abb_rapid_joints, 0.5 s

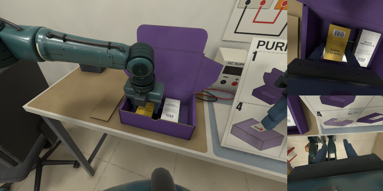R joints 124 66 -90 130 121 -104 68, 295 -246 160, 0 0 -100, 0 -100 0, 50. L joints 106 25 -102 110 89 -76 76, 430 40 29, 22 -4 -98, -18 -98 0, 65. Torso joints 279. Base. Head 7 41. Camera 113 10 365, 75 9 -66, 12 -99 0
T_ROB_R: MoveAbsJ [124.0,66.4,-90.1,130.0,120.9,-104.3,67.6], vmax, fine, tool0;
T_ROB_R: g_MoveTo 50.2;
T_ROB_L: MoveAbsJ [105.8,24.7,-102.1,110.4,89.2,-76.4,75.6], vmax, fine, tool0;
T_ROB_L: g_MoveTo 65.4;
Set_torso [279.4];
Set_base [0.0,0.0,0.0];
Set_head [6.8,41.3];

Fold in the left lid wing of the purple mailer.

T_ROB_R: MoveAbsJ [124.0,61.2,-88.6,128.1,122.6,-103.7,65.7], vmax, fine, tool0;
T_ROB_L: MoveAbsJ [107.5,24.9,-100.3,110.0,91.6,-78.3,74.6], vmax, fine, tool0;
T_ROB_L: g_MoveTo 68.6;
Set_base [-0.2,-0.1,0.0];
